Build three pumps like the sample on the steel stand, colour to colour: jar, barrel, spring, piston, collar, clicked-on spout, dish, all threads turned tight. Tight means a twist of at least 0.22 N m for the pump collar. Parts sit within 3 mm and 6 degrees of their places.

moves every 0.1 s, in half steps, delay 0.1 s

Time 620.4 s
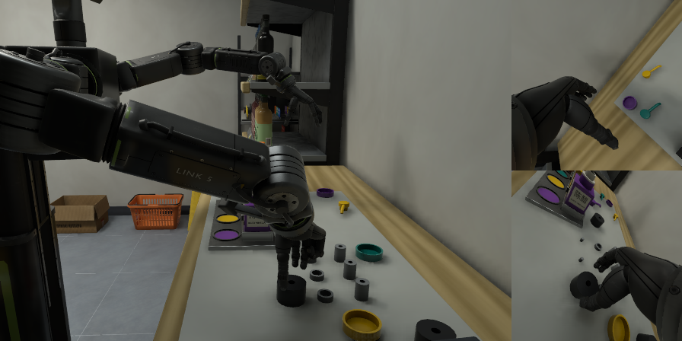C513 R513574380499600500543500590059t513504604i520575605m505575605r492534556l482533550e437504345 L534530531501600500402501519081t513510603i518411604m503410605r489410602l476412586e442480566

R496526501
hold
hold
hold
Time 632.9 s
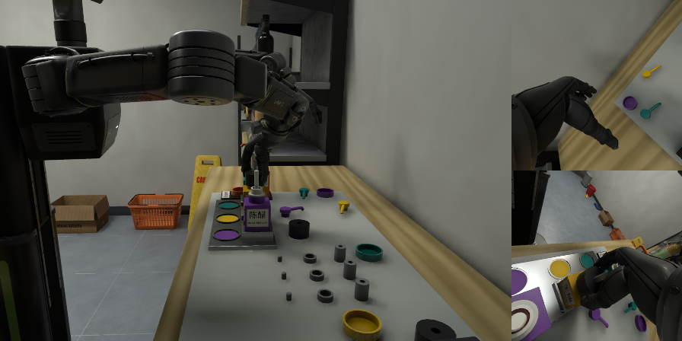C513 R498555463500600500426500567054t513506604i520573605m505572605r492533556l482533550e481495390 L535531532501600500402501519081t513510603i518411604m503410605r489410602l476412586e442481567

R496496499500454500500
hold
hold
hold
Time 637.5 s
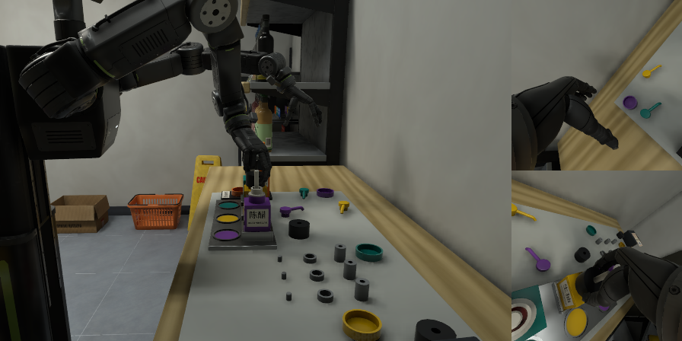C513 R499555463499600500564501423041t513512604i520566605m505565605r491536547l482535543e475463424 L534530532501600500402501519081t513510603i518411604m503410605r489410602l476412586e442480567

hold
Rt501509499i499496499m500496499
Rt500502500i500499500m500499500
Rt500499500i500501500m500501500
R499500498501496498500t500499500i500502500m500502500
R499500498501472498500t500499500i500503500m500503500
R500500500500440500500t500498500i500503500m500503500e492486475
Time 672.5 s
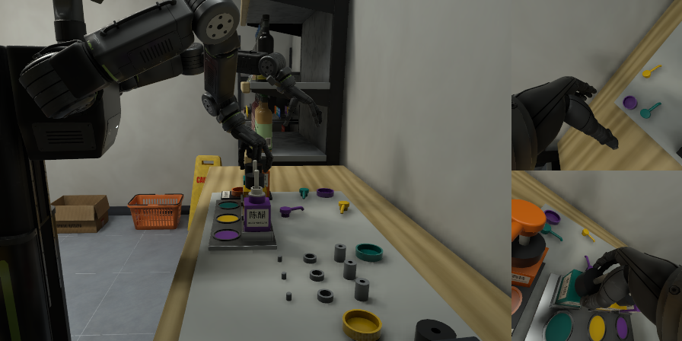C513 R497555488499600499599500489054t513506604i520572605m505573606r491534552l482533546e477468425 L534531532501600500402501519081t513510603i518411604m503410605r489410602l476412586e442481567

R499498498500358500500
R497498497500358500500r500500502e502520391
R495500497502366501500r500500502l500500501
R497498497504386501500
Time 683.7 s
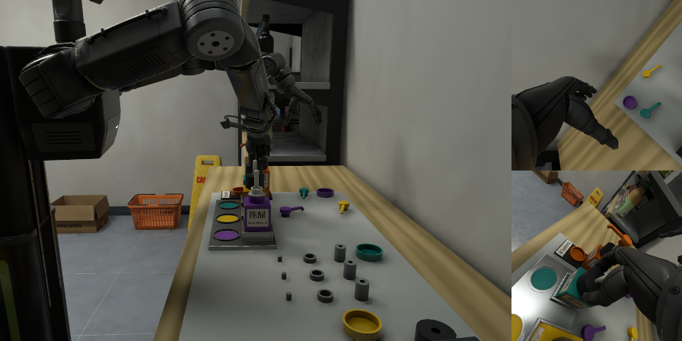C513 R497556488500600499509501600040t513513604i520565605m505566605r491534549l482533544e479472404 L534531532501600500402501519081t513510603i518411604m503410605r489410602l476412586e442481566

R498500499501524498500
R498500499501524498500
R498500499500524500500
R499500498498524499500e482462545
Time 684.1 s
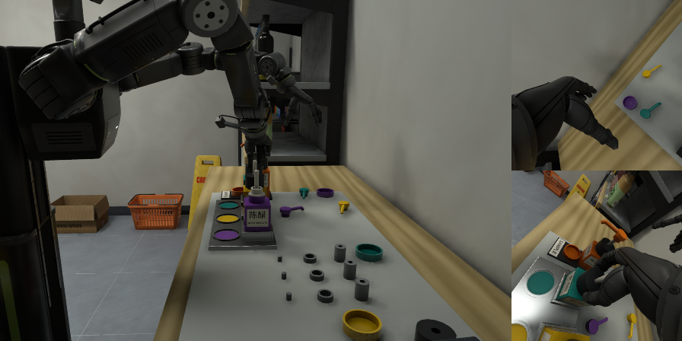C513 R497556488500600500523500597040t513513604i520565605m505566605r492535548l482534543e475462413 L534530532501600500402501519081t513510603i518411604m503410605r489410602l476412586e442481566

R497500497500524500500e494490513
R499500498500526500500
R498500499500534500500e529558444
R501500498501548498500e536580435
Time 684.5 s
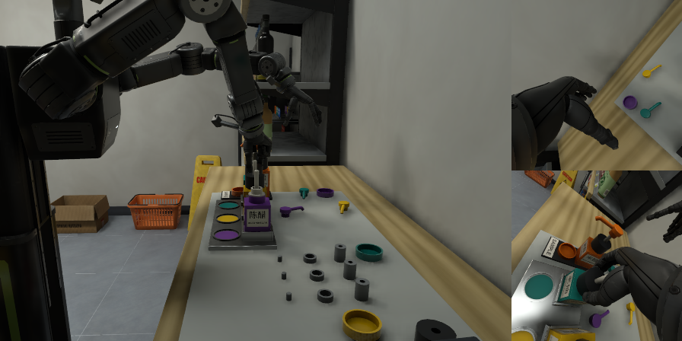C513 R497556488499600499537501593040t513513604i520565605m505566605r492535547l482534543e475463411 L534531532501600500402501519081t513510603i518411604m503410605r489410602l476412586e442481566

R503498497501558498500e533584445
R503498497503564497500
R501498498502566499500
R500500500502566499500
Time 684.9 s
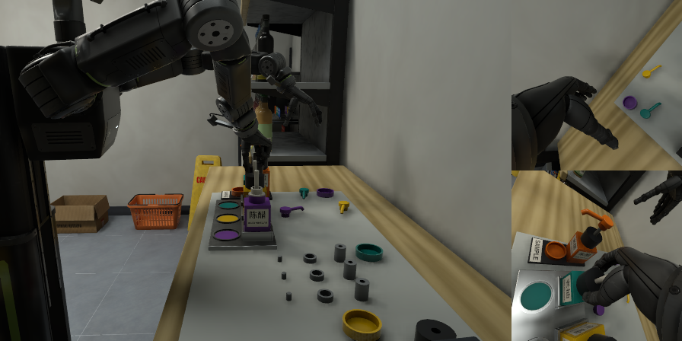C513 R497556488500600499565501576040t513513604i520565605m505566605r492535547l482534543e480475405 L534531532501600500402501519081t513510603i518411604m503410605r489410602l476412586e442481567

R498500499500566500500
R499500498501564498500e507504543
R499500498501564498500
R499500498501564498500e502494556
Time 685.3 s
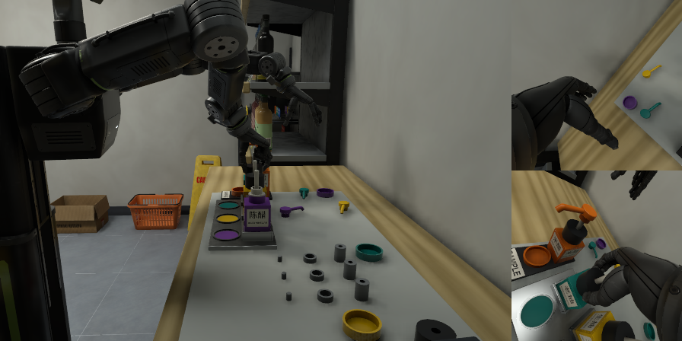C513 R497556488500600500589500545040t513513604i520565605m505566605r492535547l482534543e481476411 L534530532501600500402501519081t513510603i518411604m503410605r489410602l476412586e442480566

R498500499500564500500e498492562
R499500498498566499500
R499500498498566499500e493490564
R499500496499566498500e485476571
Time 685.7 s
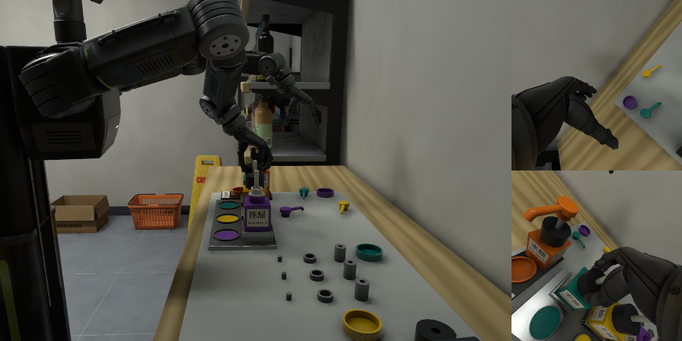C513 R497556488499600500600501508039t507513604i521564605m506566605r492535547l482534543e481475421 L534531532501600500402501519081t513510603i518411604m503410605r489410602l476412586e442481566

R499500496501556498500t511526494m499485497r500501499l500501500e480468567
R499500496501542498500t514527494
R497498495500486500500t517527494m498484496e507512481
Rt519527494r500501500
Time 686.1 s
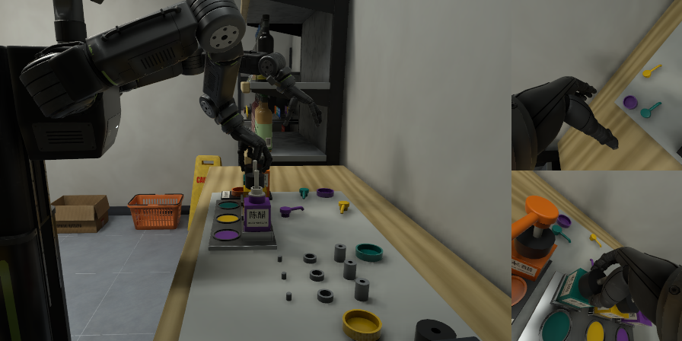C513 R497556488501600500598499480038t502514603i522562605m508567606r492535547l482535543e478471428 L534531532501600500402501519081t513510603i518411604m503410605r489410602l476412586e442480566

Rt520527493m497483495
R499500498
R498500499
Rt509516498i498494499m498491498
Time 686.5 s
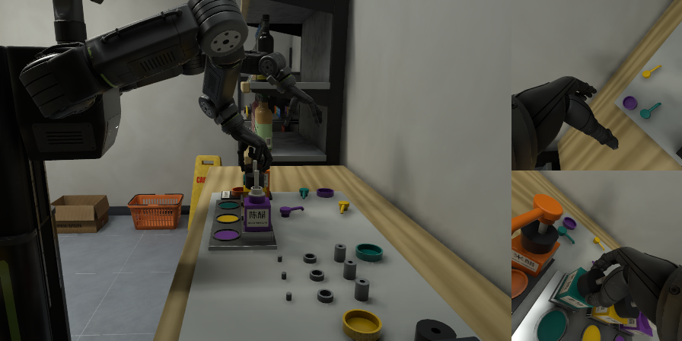C513 R497556488500600500600500493039t508513604i522563605m507567606r492536547l482535543e480473425 L534530532501600500402501519081t513510603i518411604m503410605r489410602l476412586e442480566

Rt501501500i500499500m500499500
Rt500499500i500501500m500501500
Rt500499500i500502500m501501500
R499492498t501499500i500502500m500502500
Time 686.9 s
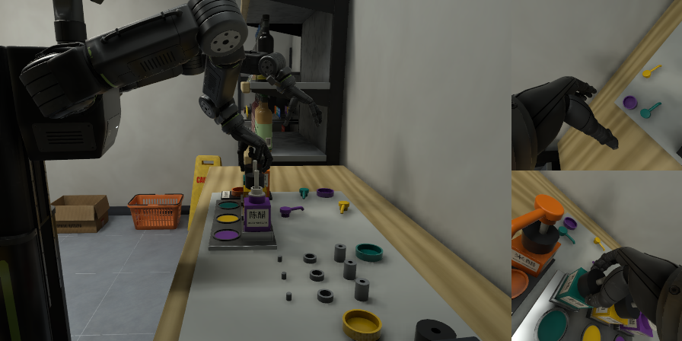C513 R497556488500600500600500492043t507511604i522564605m507568606r492536547l482535543e480473425 L534531532501600500402501519081t513510603i518411604m503410605r489410602l476412586e442481567

R499476498t501498500i500503500m500503500
R499456498t503493500i499509500m499507500r500500501l500500501
R498434499t504490500i499510500m499508500r500500503l500498504e478452490
R498422499t504494500i498507500m499504500r500499503l500499503e469436494
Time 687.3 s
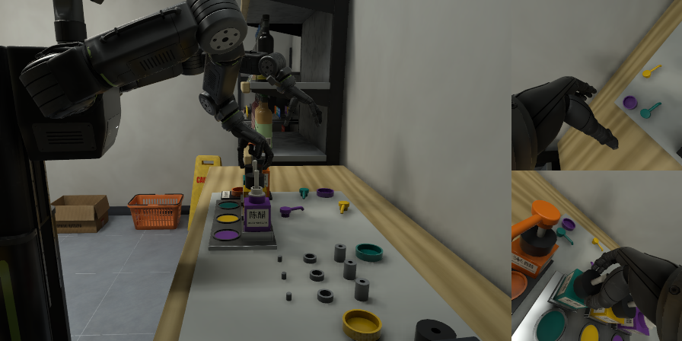C513 R497551488500600500600500492052t509506604i522570606m507573606r492536548l482535543e478469423 L534531532501600500402501519081t513510603i518411604m503410605r489410602l476412586e442481567

R496422499t503498500r500498505l501498505e469440492
R496430499r500499503e476458488
R498446499t501501500r500500503e485474488
R501464498m499500499r500500502
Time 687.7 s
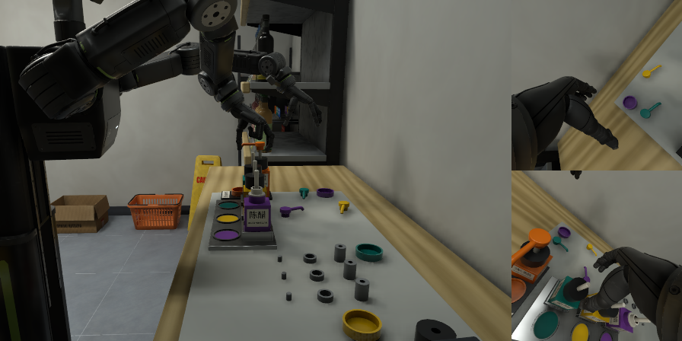C513 R497539488500600500600500492060t512502604i520575606m506575606r492534552l482533549e473460421 L534530532501600500402501519081t513510603i518411604m503410605r489410602l476412586e442481567

R501480498t500501500l500500501
R499492498
Rr500500501
hold
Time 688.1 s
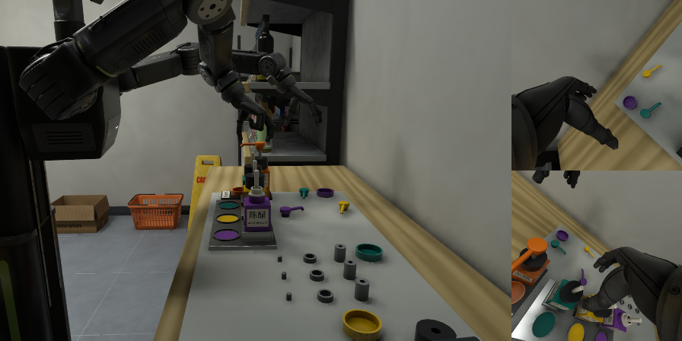C513 R497535488500600500600500492059t512503604i520575606m505575605r492534554l482533550e473459421 L534531532501600500402501519081t513510603i518411604m503410605r489410602l476412586e442481566

hold
Rr500499501 B500497499
B498486493
B496470486
B495456479
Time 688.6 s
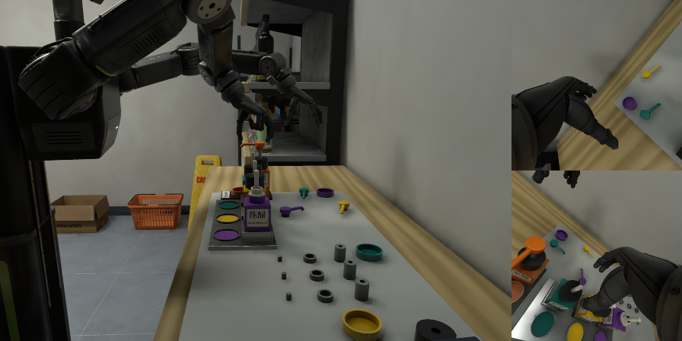C513 R498536484500600499600500490059t512503604i520575606m505575605r492534555l482533550e472459412 L535531528501600499402501520081t513510603i518411604m503410605r489410602l476412586e445480559

B494448476
B494448475
B495455478
B496467484
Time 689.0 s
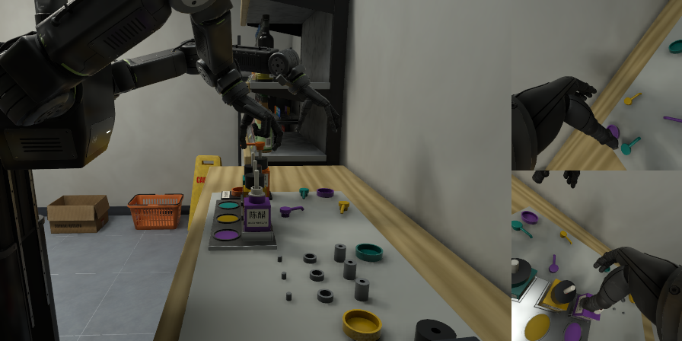C513 R501535450500600501599500483059t512503604i520575606m505575605r492533556l482533550e470459384 L542530491501600501404500527081t513510603i518411604m503410605r489410602l476412586e454480533

B498483492
hold
hold
hold
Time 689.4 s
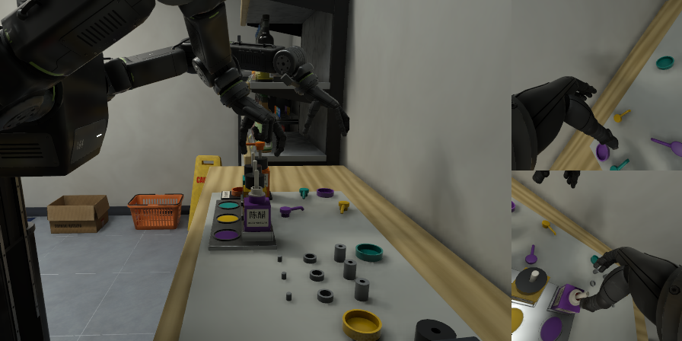C513 R501535443500600500598500481059t512503604i520575606m505575605r492533556l482533550e470459380 L543530483501600500404501529081t513510603i518411604m503410605r489410602l476412586e455481528

hold
hold
hold
hold
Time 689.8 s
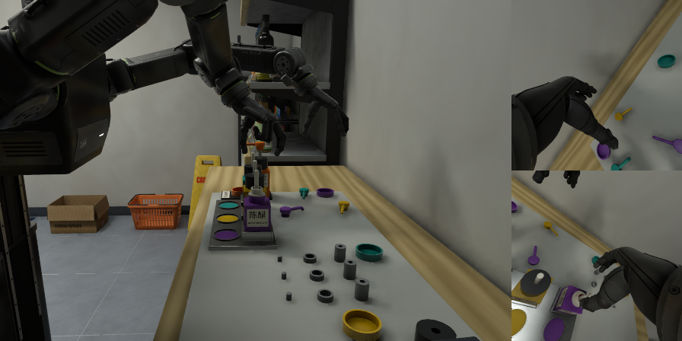C513 R501535443500600500598500481059t512503604i520575606m505575605r492533556l482533550e470459379 L543530483501600500404501529081t513510603i518411604m503410605r489410602l476412586e455481527

hold
hold
hold
hold
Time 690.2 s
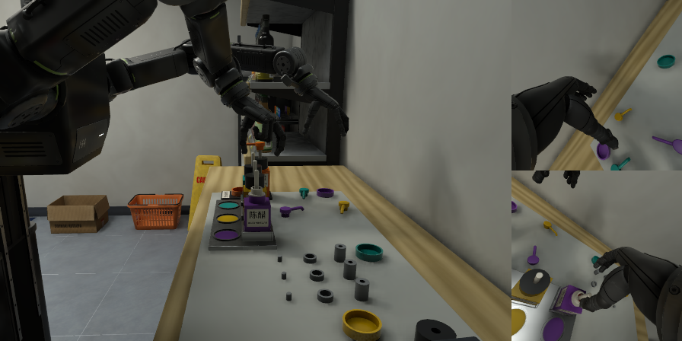C513 R502535443500600500598500481059t512503604i520575606m505575605r492533556l482533550e470459379 L543531483501600500404501529081t513510603i518411604m503410605r489410602l476412586e455481527

R507504481500496500500e497496489
R518512463500490500500e498500468
R532520440500484500500e499508442
R543526423500482500500e502520424
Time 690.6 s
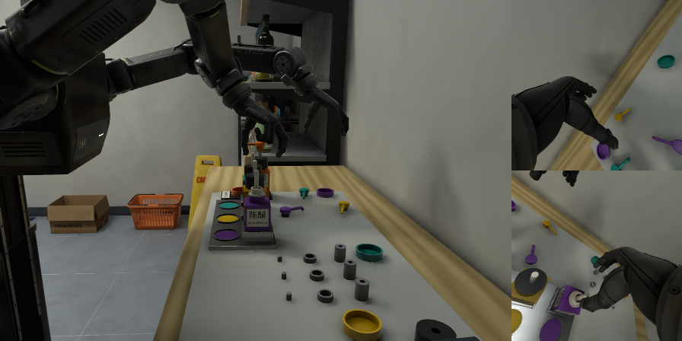C513 R503536441500600500599500483059t512503604i520575606m505575605r492533556l482533550e469459377 L543530483501600500404501529081t513510603i518411604m503410605r489410602l476412586e455481527

R551532408500480500500e500532407
R556534399500480500500e503558389
R557536395501480498500e500576382
R557538393501480498500e493588380
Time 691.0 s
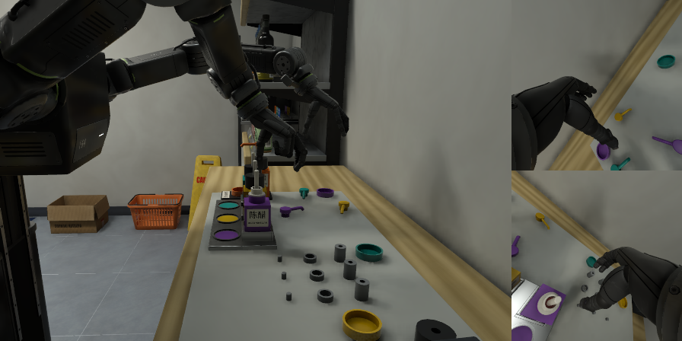C513 R513542425499600500600501497059t512503604i520575606m505575605r492533556l482533550e470467357 L543531483501600500404501529081t513510603i518411604m503410605r489410602l476412586e455481527

R559538394501480498500e483580394
R559538394500480500500e477578407
R559536396500480500500e473566422
R559536396501480498500
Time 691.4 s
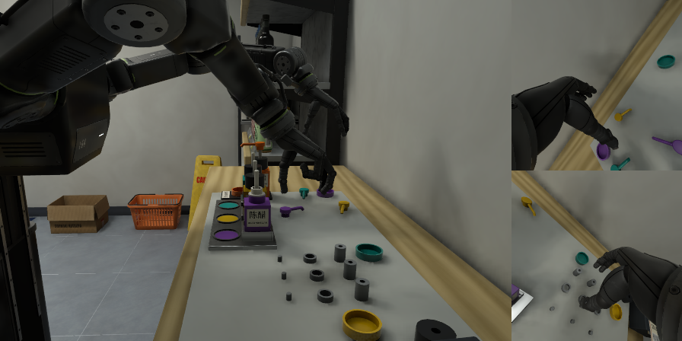C513 R524549407499600500600501509059t512503604i520575606m505575605r492533556l482533550e466480339 L543530483501600500404501529081t513510603i518411604m503410605r489410602l476412586e455481527

R559536396499480498500e473556445
R559536396499480498500
R559536396499480498500
R559536396501480498500
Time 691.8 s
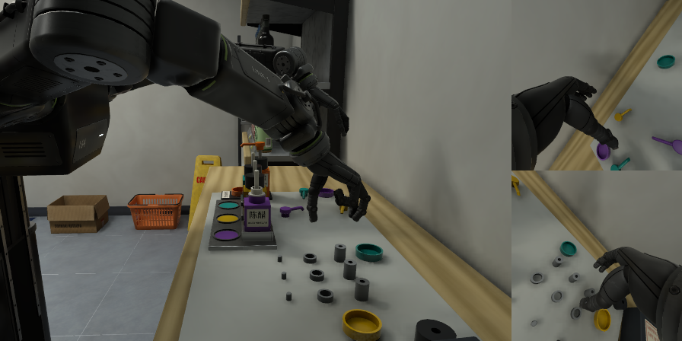C513 R535556389500600500598500521059t512503604i520575606m505575605r492533556l482533550e462489330 L543530483501600500404501529081t513510603i518411604m503410605r489410602l476412586e455481527

R559536396501480498500
R559536396500480500500
R561536396499480498500
R558534399499478498500
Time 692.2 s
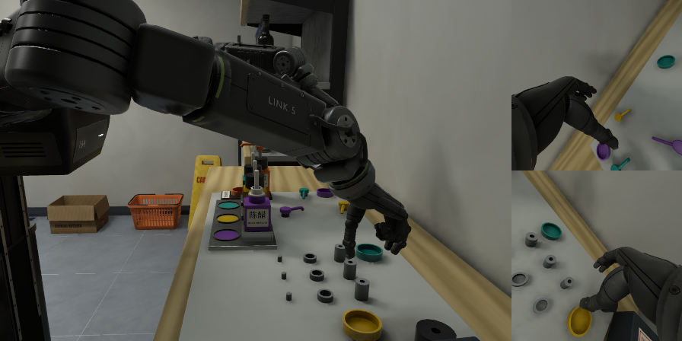C513 R545562371499600501595501533059t512503604i520575606m505575605r492533556l482533550e461495329 L543530483501600500404501529081t513510603i518411604m503410605r489410602l476412586e455481527

R553532409499478498500
R544526421499480498500
R532520442499482498500
R521514460499484498500
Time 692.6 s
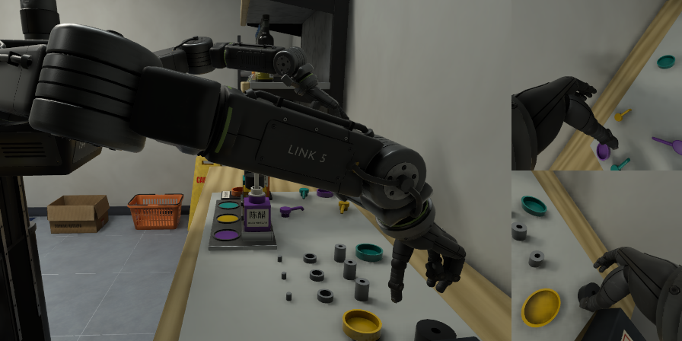C513 R555568355500600500590500544059t512503604i520575606m505575605r492533556l482533550e464505332 L543531483501600500404501529081t513510603i518411604m503410605r489410602l476412586e455481527

R510508480
hold
R498500499
R498498501500500500500
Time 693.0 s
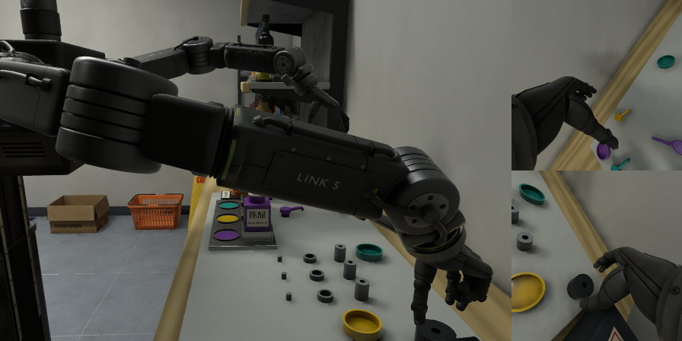C513 R557570351500600500587500549059t512503604i520575606m505575605r492533556l482533550e466507334 L543530483501600500404501529081t513510603i518411604m503410605r489410602l476412586e455481527

hold
hold
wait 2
R497496503
R499494504
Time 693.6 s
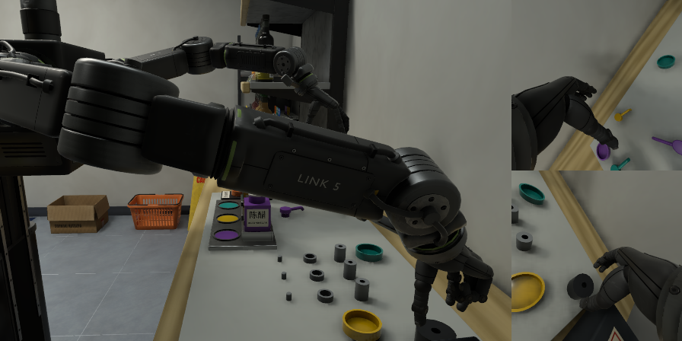C513 R558570351500600500587500549059t512503604i520575606m505575605r492533556l482533550e466507334 L543530483501600500404501529081t513510603i518411604m503410605r489410602l476412586e455481527

hold
hold
hold
R496512501
R496526501
